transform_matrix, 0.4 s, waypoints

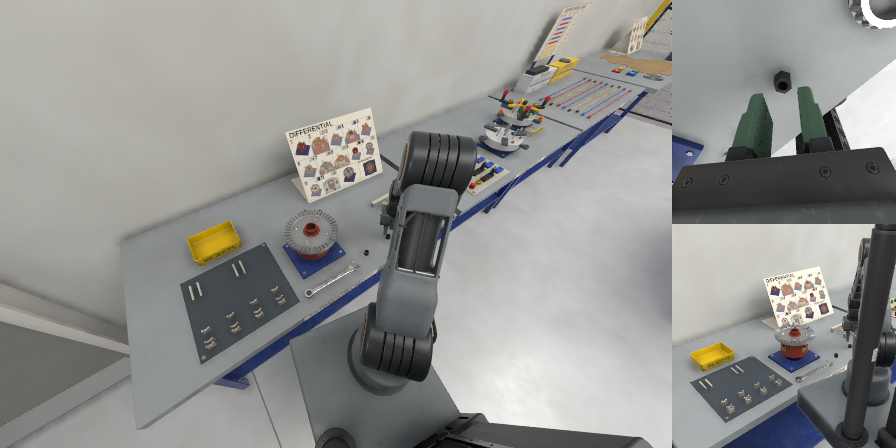R 403 -250 906, 1 -1 -100, -52 -85 0, 27. Base. Camera 10 137 1564, 58 -25 -77, -39 -92 0
matrix: 0.852 -0.523 0.010 0.403 -0.523 -0.852 -0.005 -0.250 0.011 -0.001 -1.000 0.906; gripper: 0.027
base: 0.000 0.000 0.000

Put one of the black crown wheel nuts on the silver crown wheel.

matrix: 0.848 -0.531 0.010 0.406 -0.531 -0.848 -0.005 -0.251 0.011 -0.001 -1.000 0.870
